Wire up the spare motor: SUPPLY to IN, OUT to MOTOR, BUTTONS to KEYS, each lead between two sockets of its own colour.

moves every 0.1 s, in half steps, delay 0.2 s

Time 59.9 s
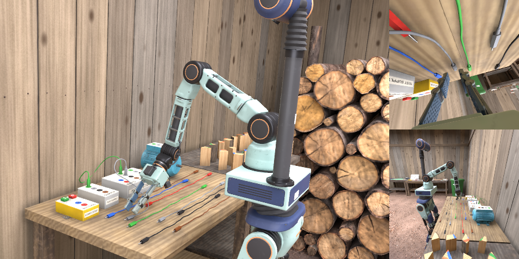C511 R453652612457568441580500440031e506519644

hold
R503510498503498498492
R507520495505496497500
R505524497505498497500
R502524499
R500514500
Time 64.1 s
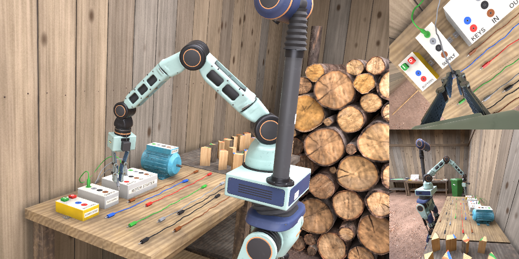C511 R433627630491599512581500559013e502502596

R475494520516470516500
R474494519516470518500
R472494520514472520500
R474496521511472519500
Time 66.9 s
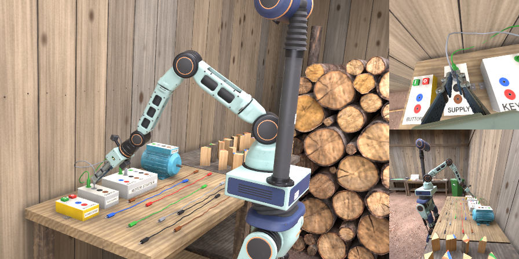C511 R410635647436571527539500592013e496510607

R500532500
R500536500
R502542499
R502542499
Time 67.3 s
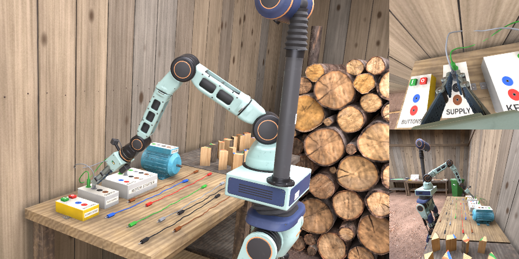C511 R409639647434570528540500592013e494514607

hold
hold
hold
hold
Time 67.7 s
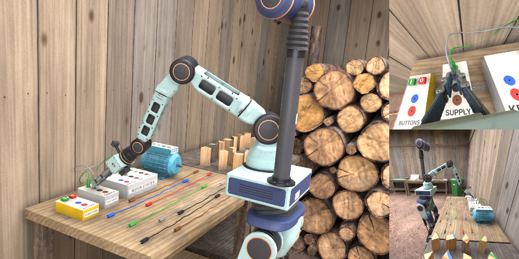C511 R409641647433569529540500592013e493516607

R504516499
R504502499497500492510
R504500499
hold
hold
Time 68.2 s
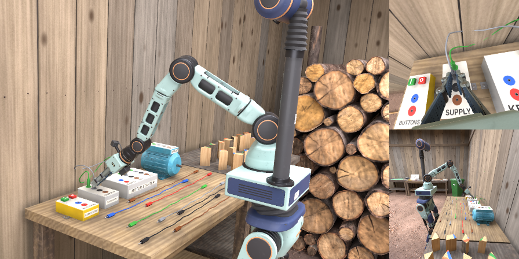C511 R409641647434570528539500592013e493515607

R502496499499500498508
R520478490498498497500
R539462482498494494500
R544460476495486486500
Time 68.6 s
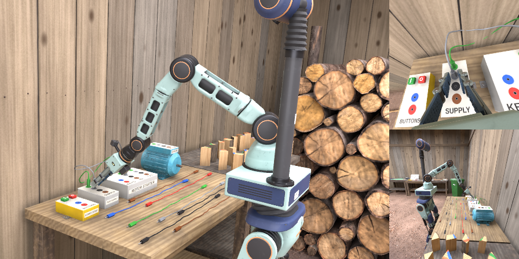C511 R410640647436571528540500592029e494514607

R540470474492480479500
R534480476493474476500
R529486475494470475500
R526490474495470476500
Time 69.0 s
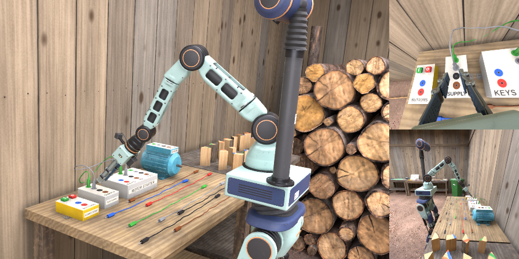C511 R418633642441578519531500595031e503503612

R526492474495470476500
R526494471498470477500
R523498471498470477500
R524502465500470476500
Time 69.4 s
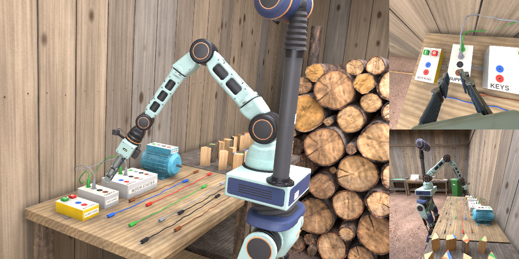C511 R425631636454588505510500600031e511499626

R526504464500472473500
R530504456502480469500
R533504454504486468500
R533504454504500468500
